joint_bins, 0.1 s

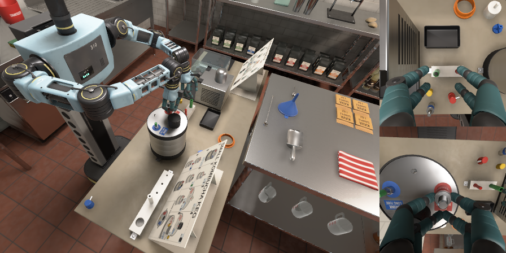R joints 90 -2 -88 69 89 -92 -22, 469 80 1019, -1 0 -100, -4 100 0, 21, tips 19 -18 130, 19 19 130, -19 5 126, -19 -5 126. L joints 21 59 -24 119 -128 87 -54, 476 301 952, 34 0 -94, -1 -100 0, 50, tips 19 33 131, 19 -32 131, -19 -32 131, -19 32 131. Torso joints 745. Base. Camera 780 -489 1682, -22 59 -78, 90 42 7

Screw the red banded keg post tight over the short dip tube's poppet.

127 131 129 132 127 127 174 15 128 127 129 128 129 129 128 129 129 128 127 129 128 128 128 128 128 128 128 113 128 128 128 128 128 128 128 128 128 128 128 128 128 128 128 128
